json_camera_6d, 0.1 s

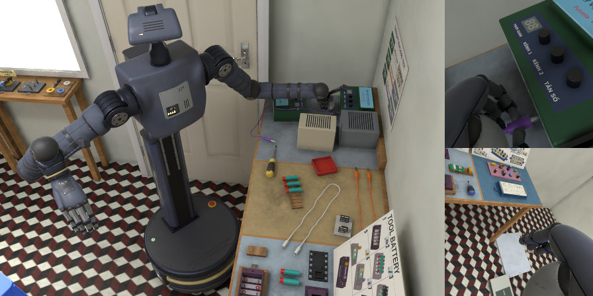R -397 193 1194, 7 73 68, 59 52 -62, 96, tips 15 -12 123, 21 106 124, 4 106 125, -13 107 122, -28 104 102. L 540 -165 1993, 37 79 49, -18 58 -79, 1, tips 16 -35 106, 18 -57 108, 7 -45 63, -10 -43 56, -22 -42 51. Base. Camera 1311, -7 -73 -68
{"right": {"position": [-0.397, 0.193, 1.194], "rotation": [0.807, -0.447, 0.387, 0.587, 0.523, -0.619], "gripper": 0.096, "thumb": [0.015, -0.012, 0.123], "index": [0.021, 0.106, 0.124], "middle": [0.004, 0.106, 0.125], "ring": [-0.013, 0.107, 0.122], "little": [-0.028, 0.104, 0.102]}, "left": {"position": [0.540, -0.165, 1.993], "rotation": [0.911, -0.209, -0.355, -0.176, 0.582, -0.794], "gripper": 0.001, "thumb": [0.016, -0.035, 0.106], "index": [0.018, -0.057, 0.108], "middle": [0.007, -0.045, 0.063], "ring": [-0.010, -0.043, 0.056], "little": [-0.022, -0.042, 0.051]}, "base": [0.000, 0.000, 0.000]}

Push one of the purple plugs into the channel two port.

{"right": {"position": [-0.396, 0.192, 1.193], "rotation": [0.807, -0.446, 0.388, 0.587, 0.523, -0.618], "gripper": 0.096, "thumb": [0.015, -0.012, 0.123], "index": [0.021, 0.106, 0.124], "middle": [0.004, 0.106, 0.125], "ring": [-0.013, 0.107, 0.122], "little": [-0.028, 0.104, 0.102]}, "left": {"position": [0.549, -0.164, 1.991], "rotation": [0.909, -0.210, -0.360, -0.180, 0.582, -0.793], "gripper": 0.000, "thumb": [0.021, -0.055, 0.094], "index": [0.023, -0.037, 0.093], "middle": [0.007, -0.045, 0.063], "ring": [-0.010, -0.043, 0.056], "little": [-0.022, -0.042, 0.051]}, "base": [0.000, 0.000, 0.000]}
